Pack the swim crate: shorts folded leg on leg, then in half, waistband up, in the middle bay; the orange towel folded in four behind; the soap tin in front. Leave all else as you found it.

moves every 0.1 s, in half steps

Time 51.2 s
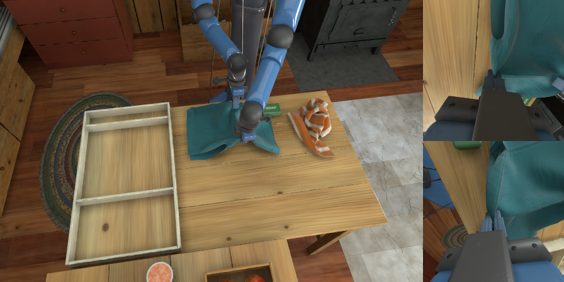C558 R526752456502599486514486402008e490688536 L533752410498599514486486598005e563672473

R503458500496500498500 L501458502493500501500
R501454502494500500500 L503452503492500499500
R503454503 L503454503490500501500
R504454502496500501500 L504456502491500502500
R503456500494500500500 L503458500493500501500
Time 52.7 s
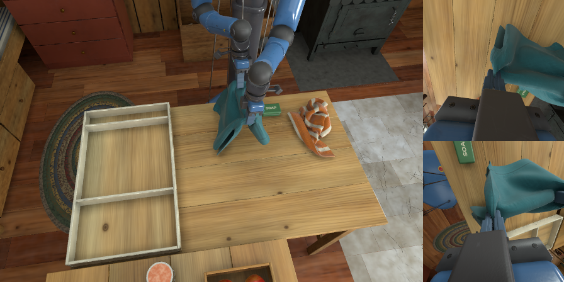C558 R528718456504596472514472405008e490689538 L535718410495599490485509599005e568681487

R504464502494500500500 L504464502491500502500
R504464502494500500500 L504464502493500504500
R503464500493500498500 L504464502494500502500
R503466500493500498500 L503466500493500501500
R504468502494500500500 L503468500493500501500
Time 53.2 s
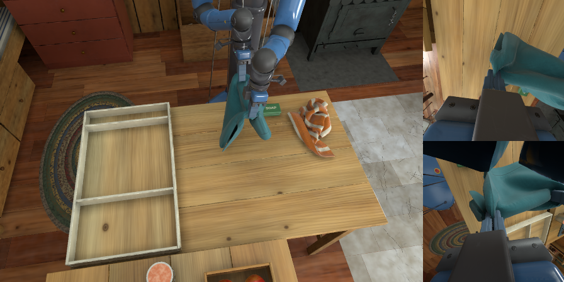C558 R529708456505594467514466407008e491689538 L536708410493598483485516598005e569682488

R504468502494500500500 L504468502493500501500
R504468502494500500500 L504468502493500501500
R504468502494500500500 L504468502494500502500
R506468500494500500500 L504468502494500502500
R506470500494500500500 L504470502491500502500
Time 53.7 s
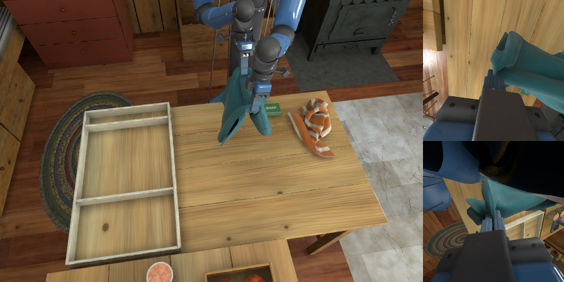C558 R531700456506592462514462409008e492688536 L537699411491597477485521596005e569682488

R504470499493500498500 L504470502491500502500
R503472500 L504472502493500501500
R501484502497500500500 L503482500
R501494502
hold
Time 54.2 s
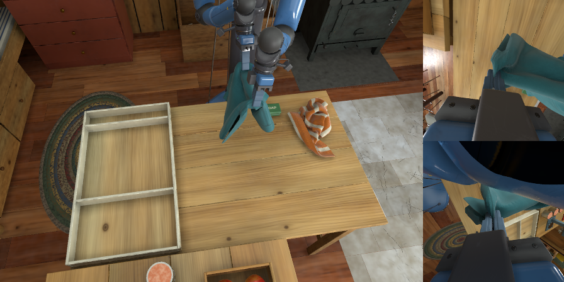C558 R532694456506591459514458410008e494688535 L538694411490596472485526595005e569682489

hold
hold
hold
hold
hold
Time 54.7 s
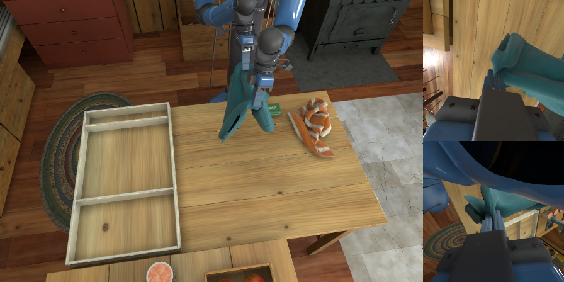C558 R532694456506591459514458410008e494688535 L538694411490596472485526595005e569682489

L498498501
hold
hold
hold
L501498502
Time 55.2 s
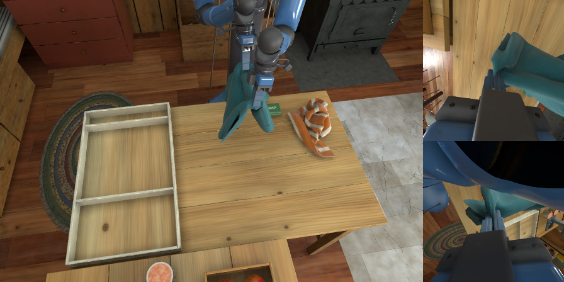C558 R532694456506591459514458410008e494688535 L538694411490596472485526595005e569682489

hold
hold
hold
hold
hold
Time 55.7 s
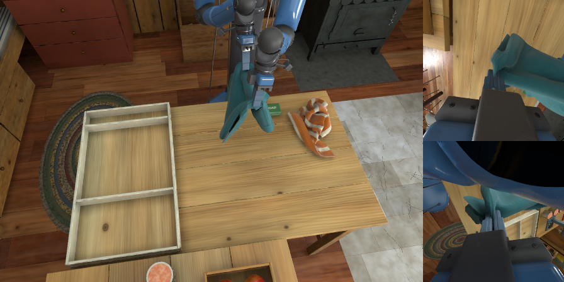C558 R532694456506591459514458410008e494688535 L538694411490596472485526595005e569682489

hold
hold
hold
hold
hold
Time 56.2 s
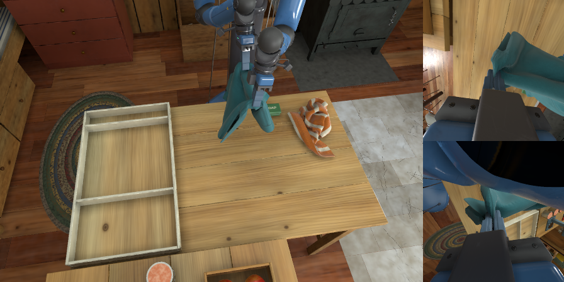C558 R532694456506591459514458410008e494688535 L538694411490596472485526595005e569682489

hold
hold
hold
hold
hold
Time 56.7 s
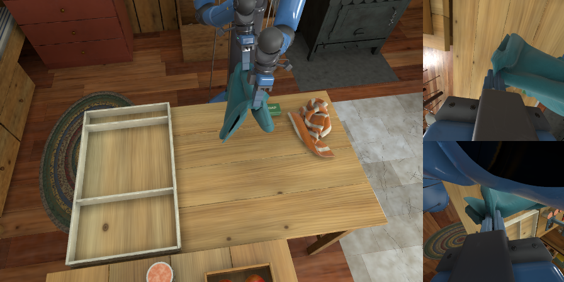C558 R532694456506591459514458410008e494688535 L538694411490596472485526595005e569682489

hold
hold
hold
hold
hold
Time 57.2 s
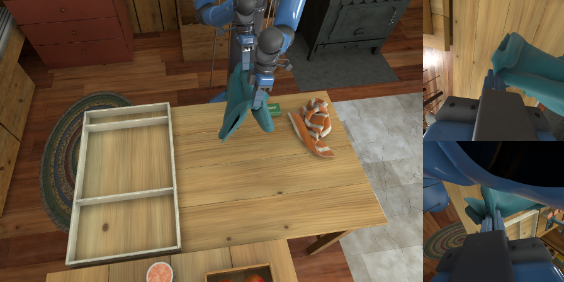C558 R532694456506591459514458410008e494688535 L538694411490596472485526595005e569682489

hold
hold
hold
hold
hold
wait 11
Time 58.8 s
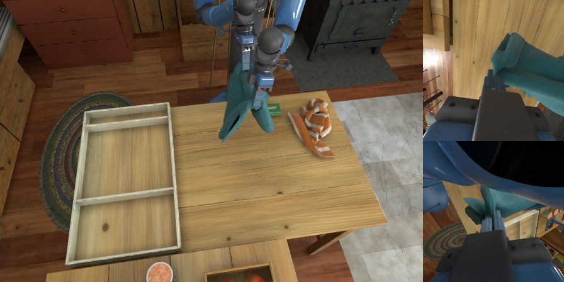C558 R532694456506591459514458410008e494688535 L538694411490596472485526595005e569682489

R504508499 L504508499
R509518498503500500500 L509516495501500502500
R512520495 L510520494
R512520492503500500500 L513520494503500500500
R510520494503500500500 L512520495
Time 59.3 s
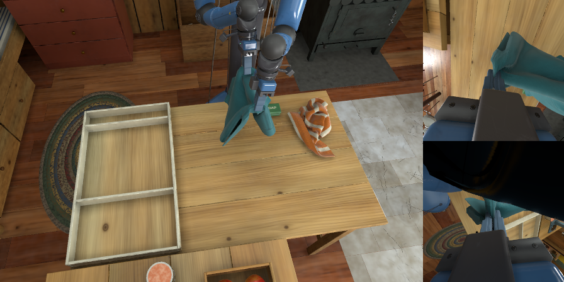C558 R534700455506592461514461409008e494688535 L541699409490596474485524596005e571683489

R510520496503500500500 L510520494
R510518496503500500500 L510520494501500502500
R510518496503500500500 L510520496503500500500
R512520495503500500500 L510520496
R510520494503500500500 L510520494
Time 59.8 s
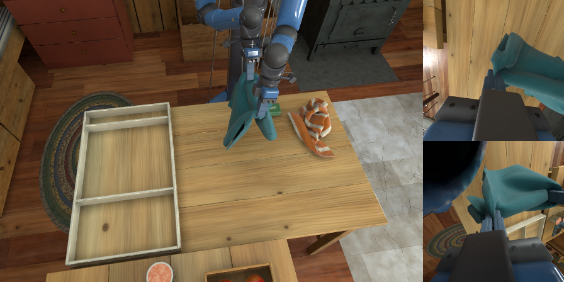C558 R537706453505593464514464408008e495687534 L544705408490596476485522596005e573683490

R510520494503500500500 L512518492501500502500
R510518496503500500500 L512518495503500500500
R507510499 L506510498
hold
R498498501
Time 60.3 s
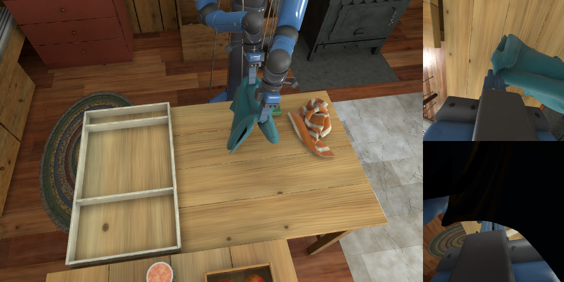C558 R539709452505594466514466407008e496687533 L545709407490597477485521597005e574683490

hold
hold
hold
hold
B502497500
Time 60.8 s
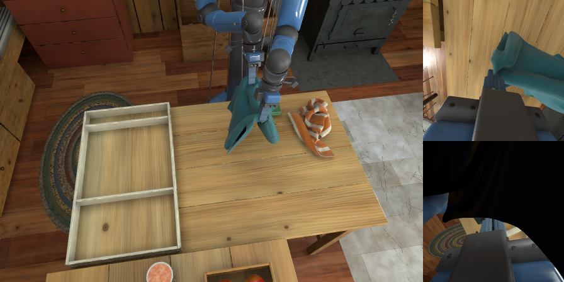C558 R539709452505594466514466407008e496687533 L545708407490597477485521597005e573683490

B507491500
B512483500
R493500498502500499500 B517476500
B521469500
B526464500
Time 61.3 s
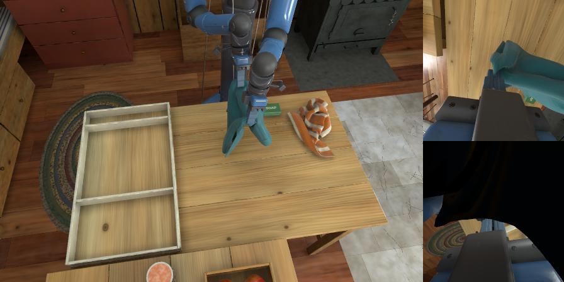C558 R525709447505594467514466407008e484687528 L531708402489597477485521597005e562683486

B529460500
R497498500 B531456500
B533453500
B534452500
B534451500
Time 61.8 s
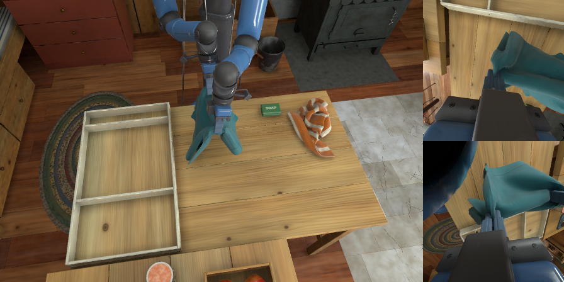C558 R494709437505594467514466407008e455687518 L501708392490597477485521597005e532683476

B534451500
B534453500
B532456500
B529459501
B526463501
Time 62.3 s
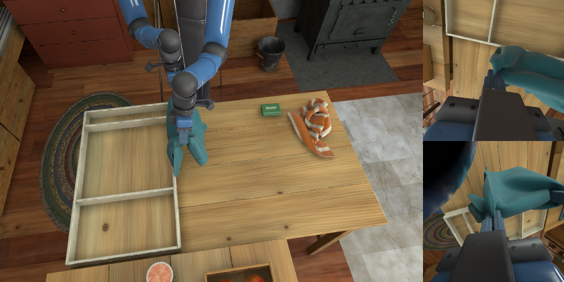C558 R465709427506594467514466407008e425687508 L472709381490597477484521597005e502683466

B523468500
B518474500
B514480500
B509487500
hold
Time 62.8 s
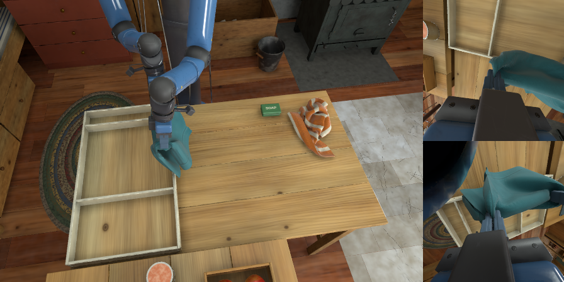C558 R451709422506594467514466407008e409687503 L458709377490597477485521597005e487683460

hold
hold
hold
hold
L494500500500500500500
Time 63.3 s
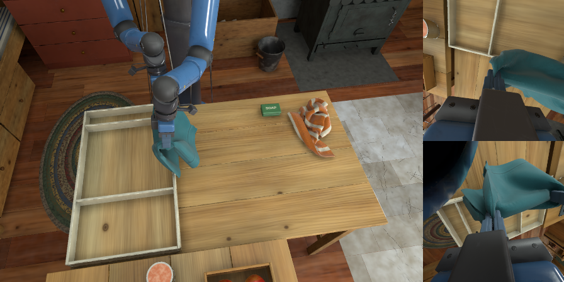C558 R453709423505594467515466407008e409687503 L460708377489597477484521596005e487683461

hold
hold
hold
hold
hold
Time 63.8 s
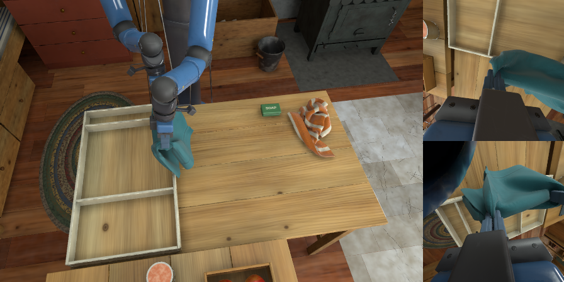C558 R452709422506594467514466407008e409687503 L459708377489597477484521596005e487683461

hold
hold
hold
hold
hold
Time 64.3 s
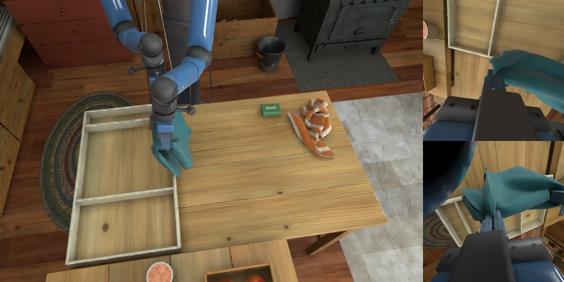C558 R452709422506594467514466407008e409687503 L459709377489597477484521597005e487683461

hold
hold
hold
hold
hold
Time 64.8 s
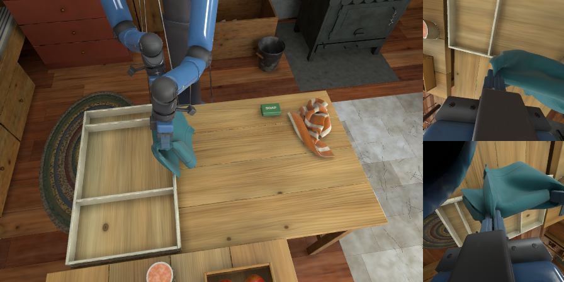C558 R452709422506594467514466407008e409687503 L459708377489597477484521596005e487683461

hold
hold
hold
hold
hold
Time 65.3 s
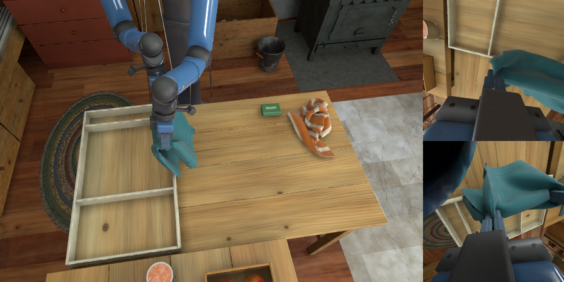C558 R452709422506594467514466407008e409687503 L459708377489597477484521596005e487683461

hold
hold
hold
hold
hold
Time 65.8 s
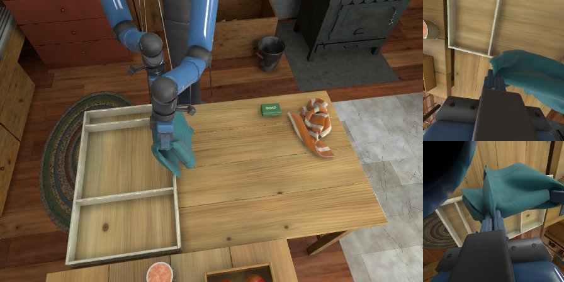C558 R452709422506594467514466407008e409687503 L459708377489597477484521597005e487683461

hold
hold
hold
hold
hold
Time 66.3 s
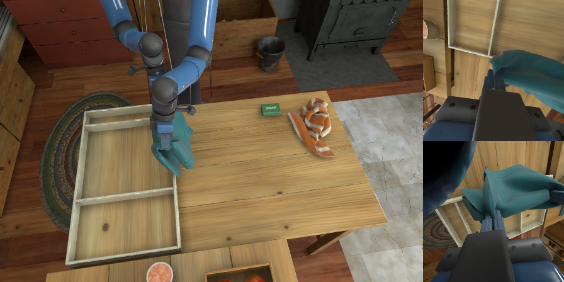C558 R452709422506594467514466407008e409687503 L459708377489597477484521597005e487683461

hold
hold
hold
hold
R500502500 L500502500
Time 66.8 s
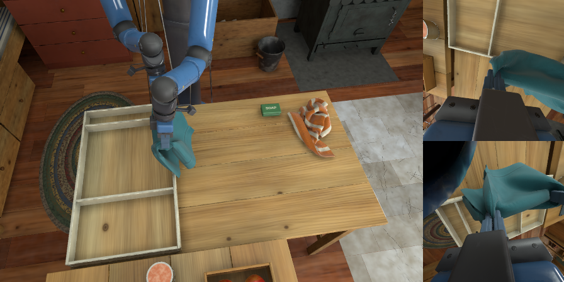C558 R452709422506594467514466407008e409687503 L459709377489597477484521596005e487683461

R500514500e500514500 L500514500e500514500
R498530501e500532500 L500530503e500532500
R498540501e500542500 L500540503e500542500
R500538500e500542500 L500538500e499542498
R501530502e502536499 L500530500e500534497
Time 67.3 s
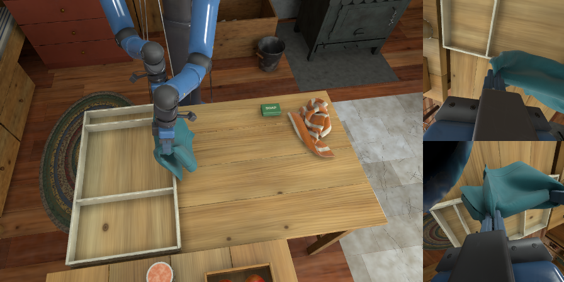C558 R452718422506594467514466407008e409695503 L459718377489597477484521597005e487692461

R501514502e502518499 L500514500e499518498
hold
hold
hold
hold
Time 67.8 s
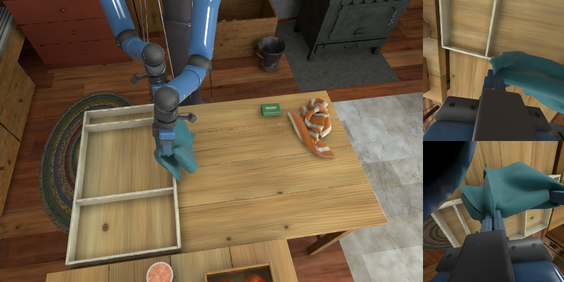C558 R452719423506594467514466407008e409697503 L459719377489597477484521596005e487694461

hold
R487506498 L489506499
R476510497 L476512497
R472512498 L470514496
R470512499 L470512496
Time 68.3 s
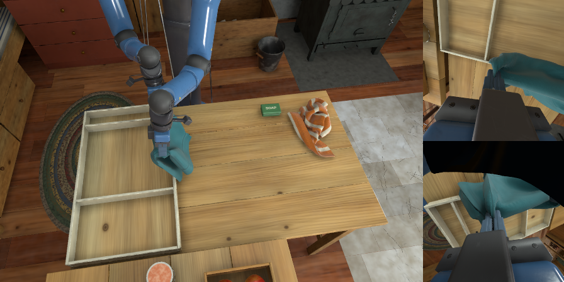C558 R447722422506594467515466407008e407698504 L454722376489597477484521597005e486693460

R469512498 L470514496
R470514496 L470514496
R468514496 L470512496
R468512496501500502500 L468512496
R468512496503500500500 L466512495500500503500
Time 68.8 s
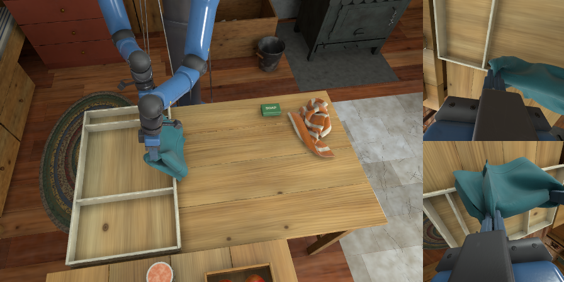C558 R439726421505594468515467407008e404699507 L445726375489597477484521597005e482692459

R465514496503502500500 L465514496
R465514496 L465514496
R465514496503500503500 L465512496498500501500
R462514496504500502500 L462512496
R462512496 L462514496500500503500
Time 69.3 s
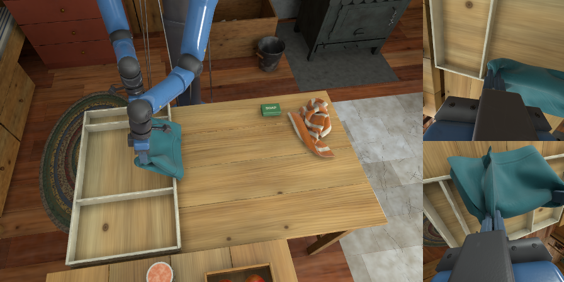C558 R428730419505595470514470406008e401699508 L435730374488597477484521596005e478691457

R462514496501500502500 L462514496
R461514494503500503500 L461512494
R459514496504502502500 L459512496500502503500
R462512496 L462512496
R477508498 L477508498498500501500
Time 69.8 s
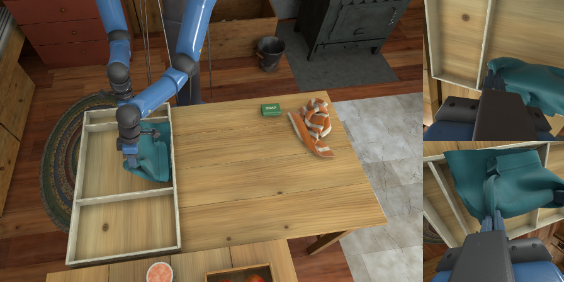C558 R418734418504596472514472405008e399700509 L425734372486596477484520597005e474688454

R493502501
hold
hold
hold
hold
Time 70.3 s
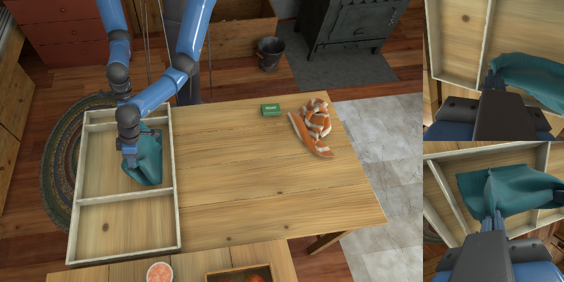C558 R418734418504596472514472405008e398700509 L425734373486596477484521596005e473688454

hold
hold
L500498500
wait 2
R489510499503500500500 L489510499
R477522498 L477522498501500502500
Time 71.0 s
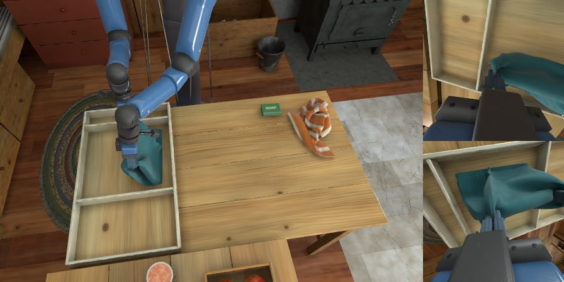C558 R418734418504596473514472405008e398700509 L424734372486596477484521596005e473687454

R473526497503500500500 L473526497
R473526497503500500500 L473526497501500502500
R473526497504500499500 L475526498
R475526498504500502500 L475524498501500502500
R476524497504500502500 L475524498
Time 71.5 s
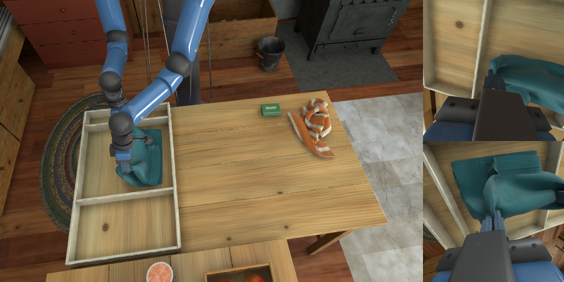C558 R409743417504597477514476404008e397700508 L416743371485597479484519597005e469684451

R476524497 L476524497501502502500
R475524498503500500500 L475524495501502502500
R476524500504500502500 L476524497501500502500
R486514499 L486514499
hold
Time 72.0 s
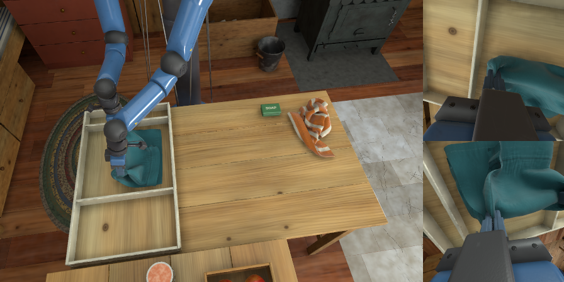C558 R404749416503598480514479403008e396699507 L410749371484597480484517597005e465680447

hold
R501498502 L501498502
hold
L500498500
Re499508498 Le500508500
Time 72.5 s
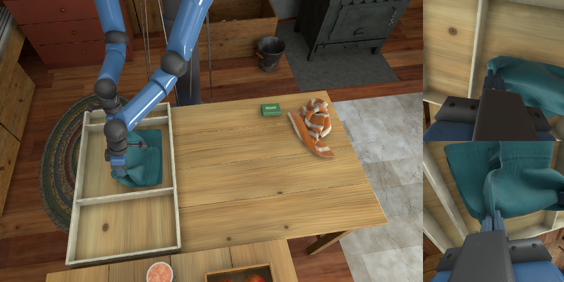C558 R404749416503598479514479403008e396699507 L410749371484597480484517597005e465680447

R500498500e500516497 L500498500e501518502
R500496500e499522496 Le501526502
Re500526494 L500496500e501528502
Re500530494 Le501534502
Re501534492 Le501536502
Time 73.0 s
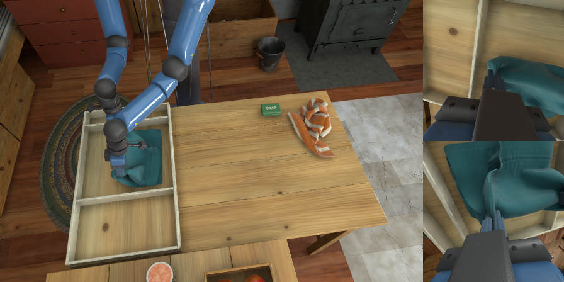C558 R404749416503598479514479403008e396706506 L410749371484597480484518597005e465687448

Re501536492 Le500538500
Re501536489 Le500538500
Re501536489 Le499538498
Re501536489 Le499536498
Re500536487 Le497536497
